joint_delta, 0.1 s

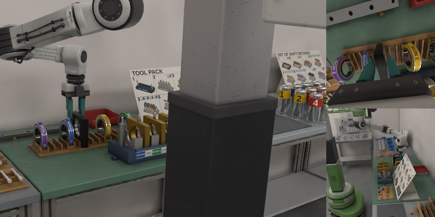R joints -39 72 102 90 -71 -79 128, 787 -86 115, 0 0 -100, -5 -100 0, 36. Torso joints 586. Base. Camera -713 606 584, 78 -57 -26, -58 -81 5

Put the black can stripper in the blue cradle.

R501493505494507506503464 B500500500
